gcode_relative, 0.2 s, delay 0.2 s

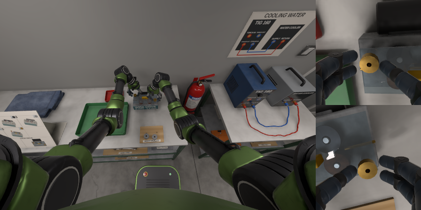R 649 23 964, -2 -10 -100, -8 -99 10, 30, tips 0 -24 145, 12 23 146, -12 23 146. L 695 191 966, 2 10 -99, -12 -99 -10, 30, tips 0 24 145, 12 -23 146, -12 -23 146. Base. Head 0 57. Camera 106 1 1724, 54 0 -84, 0 -100 0

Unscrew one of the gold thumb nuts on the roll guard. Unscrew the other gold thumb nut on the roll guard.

T1 G91 G1 X0.1 Y-0.2 Z-0.8 A0.3 B0.0 C-16.0 S31.0
T2 G91 G1 X0.0 Y0.4 Z-1.3 A0.0 B0.2 C-15.8 S29.8
